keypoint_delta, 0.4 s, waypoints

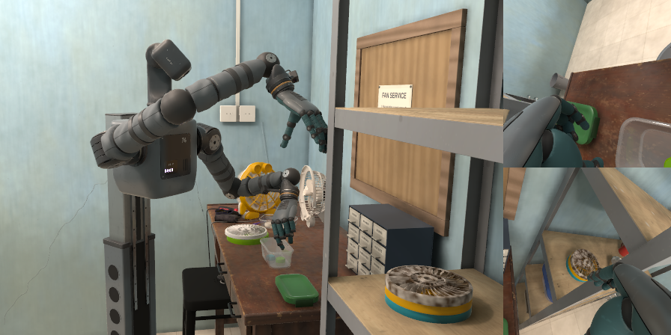R 132 128 1130, 0 100 0, 82 0 -57, 96, tips 15 -12 123, 21 106 124, 4 106 125, -13 107 122, -28 104 102. L 116 477 1428, 24 97 -9, 51 -4 86, 27, tips 15 -18 124, 15 -76 125, 6 -43 74, -10 -41 66, -21 -39 59. Camera 1328, 0 16 99, 100 -1 0

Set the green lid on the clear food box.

R500500500500500500500500500 L523500427491505482453505506t500500500i500500500m500500500l500500500
